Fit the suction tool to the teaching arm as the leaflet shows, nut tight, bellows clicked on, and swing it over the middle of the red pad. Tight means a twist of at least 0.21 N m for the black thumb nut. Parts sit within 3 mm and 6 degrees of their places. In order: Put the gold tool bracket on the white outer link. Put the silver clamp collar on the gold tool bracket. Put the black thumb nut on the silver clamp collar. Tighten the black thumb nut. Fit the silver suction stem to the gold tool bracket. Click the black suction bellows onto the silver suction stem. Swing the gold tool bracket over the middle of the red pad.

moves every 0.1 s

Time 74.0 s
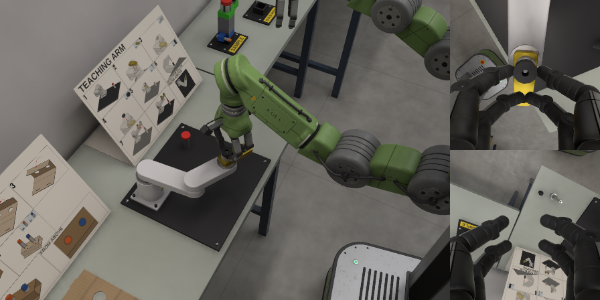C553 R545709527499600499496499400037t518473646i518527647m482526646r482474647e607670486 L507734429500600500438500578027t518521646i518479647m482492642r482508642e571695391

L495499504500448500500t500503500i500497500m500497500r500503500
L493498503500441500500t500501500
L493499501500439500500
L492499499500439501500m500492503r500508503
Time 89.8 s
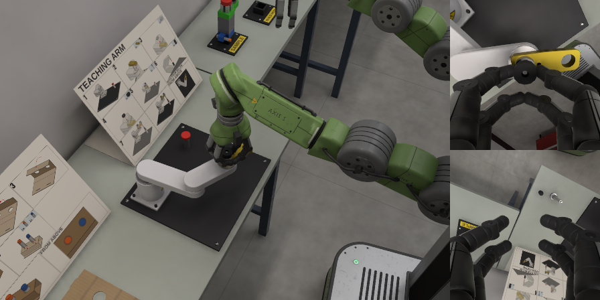C553 R545709527499600499496499400037t518473646i518527647m482526646r482474647e607669486 L505735422500600500595500532021t519518646i518481646m482494641r482505641e573682386

L493499498500557500500t499479491i500529486m500514493r500486493
L492499500500558500500t500481492i500527488m500511495r500489495
L493499502500558500500t500483494i500525490m500509497r500491497
L494499504501558500500t500484494i500523491m500507497r500492497
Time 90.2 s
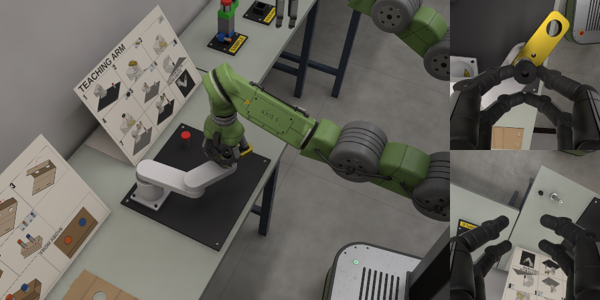C553 R545709527499600499496499400037t518473646i518527647m482526646r482474647e607669486 L501735422501600500587499452021t519518646i518481646m482494642r482505641e570684388

L495499505501559500500t500485495i500521492m500506498r500494498
L496499506500559500500t500487495i500518493m500504498r500496498
L498499507500558501500t500489496i500516494m500501499r500499499
L500499508501558501500t499491497i500513496m500499501r500501501
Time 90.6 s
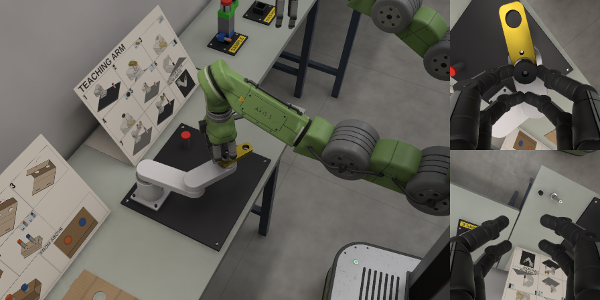C553 R545709527499600499496499400037t518473646i518527647m482526646r482474647e607669486 L499735425501600500521500402022t519519647i518481646m482493642r482506642e567686390

L502499508501558500500i500512496m500498501r500502501
L504499508500559500500t500491497i500511497
L506499507500559500500t500492498i500510497m500498501r500502501
L507499506500555500500r500502501
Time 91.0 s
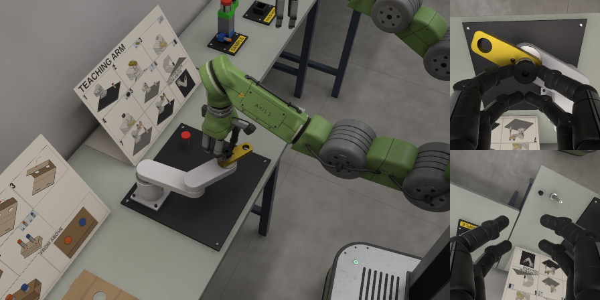C553 R545709527499600499496499400037t518473646i518527647m482526646r482474647e607669486 L500735428500600500441500419023t519519647i518481647m482491643r482508643e566688392

L505499503500535500500t500493498i500509497m500498501r500502501
Li500508498m500497501r500503501e498509501
L502499499501502500500t500495498i500506498m500495501r500504501
Lr500504501
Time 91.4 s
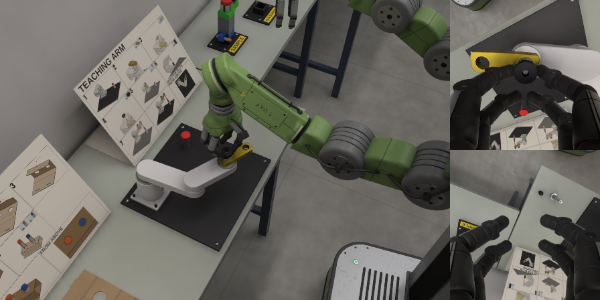C553 R545709527499600499496499400037t518473646i518527647m482526646r482474647e607669486 L501735430500600500419500442023t519520647i518481647m482488645r482511644e566690393

Li500505499
Lt499493498i500508498m500501500r500499500
Lt499489496i500513495m500507497r500493497
L502500499500502500500t499486495i500519493m500512495r500488495
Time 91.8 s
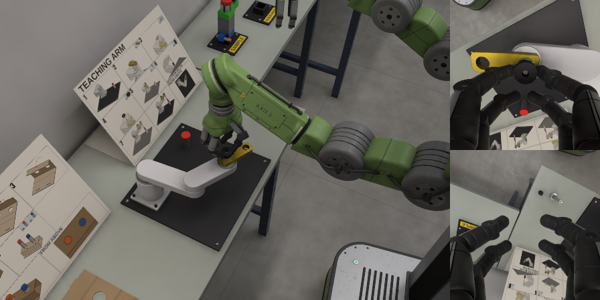C553 R545709527499600499496499400037t518473646i518527647m482526646r482474647e607669486 L501735429501600500419501442022t519519647i518481647m482489644r482509643e567690392

L503500500500511500500i500518493
L504499501500521500500i500517494m500505498r500495498
L505499501500526500500t500487495i500516494m500503499r500497499
L505499500500527500500r500498499
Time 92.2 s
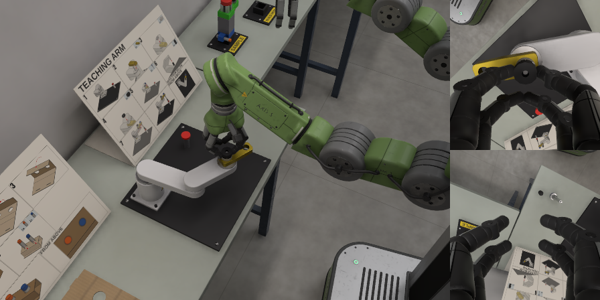C553 R545709527499600499496499400037t518473646i518527647m482526646r482474647e607669486 L502735430501600500405501468022t519519647i518481647m482493642r482506642e567691393

L506499500500527500500t500488496i500515495m500502500
L506499500500527500500r500499500
L506499499501528500500t499489496
L506499498501526500500
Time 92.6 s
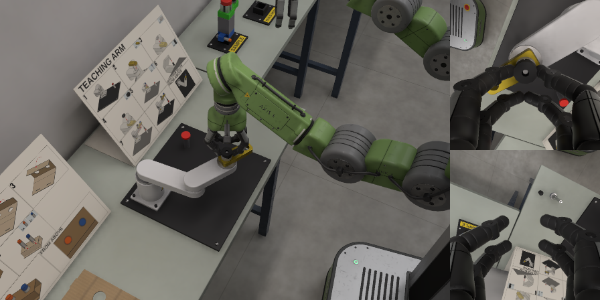C553 R545709527499600499496499400037t518473646i518527647m482526646r482474647e607669486 L504735430500600500400500507022t519519647i518481647m482493643r482506643e568693393

L504499498500516500500t499487495i500517494m500504498r500496498
L502499499500506500500t499486494i500519493m500506497r500494497
Lt499484494i500521492m500508496r500492496e498505501
Lt499483493i500523490m500509495r500490495
